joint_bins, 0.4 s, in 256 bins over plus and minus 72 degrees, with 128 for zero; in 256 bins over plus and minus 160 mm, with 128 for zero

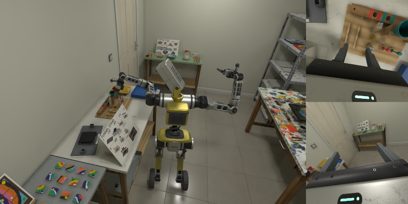R joints 21 69 53 110 -84 82 7, 361 -441 1266, 94 33 -9, 31 -94 -14, 110. L joints 83 3 65 109 88 97 -26, 246 572 995, -12 32 -94, 99 -7 -15, 50. Torso joints 334. Base. Camera -1258 161 1929, 83 3 -55, 5 -100 3

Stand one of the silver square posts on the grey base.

128 127 128 129 128 128 128 255 118 114 138 136 151 119 137 117 130 128 128 128
